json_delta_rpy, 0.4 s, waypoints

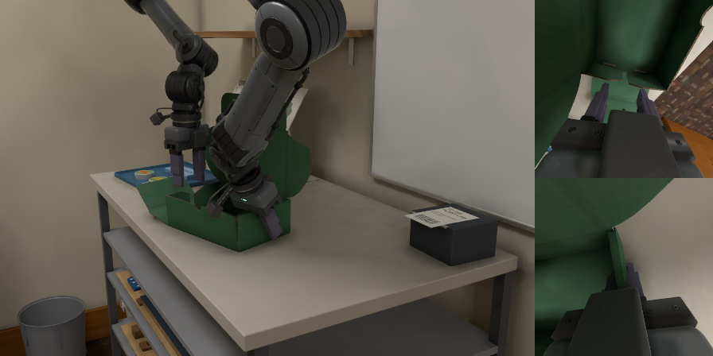R 328 -127 22, 48 7 -88, 14 -99 0, 14. L 273 109 94, -1 0 -100, -98 -18 1, 51. Base. Camera -342 -995 422, 59 77 -25, 79 -61 -1

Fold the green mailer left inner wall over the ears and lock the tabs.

{"right": {"position": {"x": 2.1, "y": -0.3, "z": -5.1}, "rotation": {"roll": 0.1, "pitch": -1.3, "yaw": -0.1}, "grip": 0.04}, "left": {"position": {"x": -2.8, "y": 24.8, "z": 10.5}, "rotation": {"roll": -2.9, "pitch": 2.3, "yaw": 15.4}, "grip": 0.42}, "base": {"forward": -0.1, "left": 0.0, "turn_left": 0.0}}
